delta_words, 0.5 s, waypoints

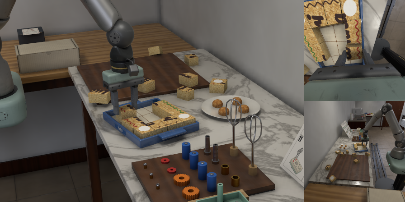R -104 580 1345, 0 100 0, -88 0 -48, 48. Base. Camera 1441, -2 38 92, 100 5 0

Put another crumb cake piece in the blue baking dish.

R left 1 down 18 near 3 close 1 B500500500
